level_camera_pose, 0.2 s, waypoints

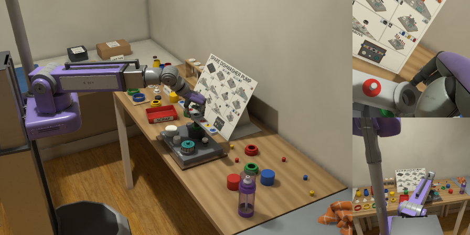R 51 856 1502, -1 100 -1, 99 1 12, 22, tips 15 17 122, 16 74 123, 7 32 70, -8 29 64, -17 31 57. Base. Camera 1856, -2 50 87, 100 5 0
R513714626499600499599501512022t500500500i500500500m500500500r500500500l500500500 B500500500

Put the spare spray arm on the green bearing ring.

R513716625499600499599501511006t502523494i502476495m500500501r499500498l500500502
